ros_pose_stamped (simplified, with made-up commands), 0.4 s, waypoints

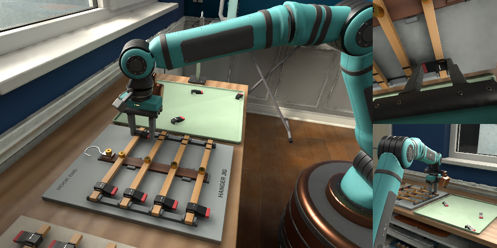R 919 183 40, 0 0 -100, 99 -13 0, 49. Base. Camera 738 764 467, 7 -83 -55, -99 -12 4
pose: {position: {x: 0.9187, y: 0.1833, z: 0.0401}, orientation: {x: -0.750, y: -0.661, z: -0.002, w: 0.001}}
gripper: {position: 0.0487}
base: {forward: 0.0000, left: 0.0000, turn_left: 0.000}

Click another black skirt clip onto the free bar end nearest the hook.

pose: {position: {x: 0.9182, y: 0.1829, z: 0.0305}, orientation: {x: -0.750, y: -0.661, z: -0.002, w: 0.001}}
gripper: {position: 0.0389}
